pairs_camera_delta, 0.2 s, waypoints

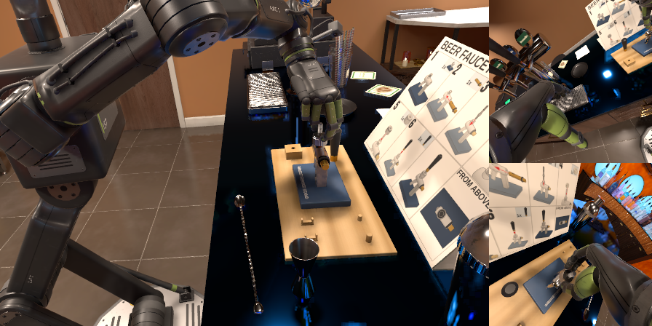R 157 -69 686, 9 84 53, 39 46 -80, 28, tips 15 25 124, 25 65 125, 5 71 125, -10 43 56, -22 42 51. L -140 -384 938, 8 85 52, -99 14 -8, 96, tips 15 12 123, 21 -106 124, 4 -106 125, -13 -107 122, -28 -104 102. Base. Camera 1406, -8 -85 -53

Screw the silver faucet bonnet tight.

R: position x=+2 y=-25 z=-8 rotation rx=-0.9 ry=-8.9 rz=-5.4 grip=+17 thumb thumb_x=+0 thumb_y=-8 thumb_z=+0 index index_x=+0 index_y=+11 index_z=+0 middle middle_x=+1 middle_y=+5 middle_z=+0 ring ring_x=+0 ring_y=-2 ring_z=+5 little little_x=+1 little_y=-3 little_z=+4 | L: position x=+0 y=+0 z=+1 | base forward=+0 left=+0 turn_left=+0.0
